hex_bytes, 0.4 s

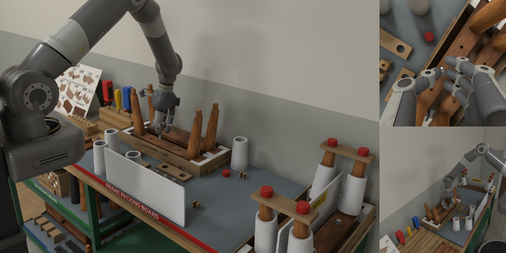R -123 590 1381, -16 98 9, 22 -6 97, 9, tips 0 -15 176, 30 12 177, 0 17 179, -30 12 177. Base. Camera 1515, 0 39 92, 100 0 0

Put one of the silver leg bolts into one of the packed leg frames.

84DCAC85C7AC7EB9A7FFF800800800800800800800800800800800800800800800
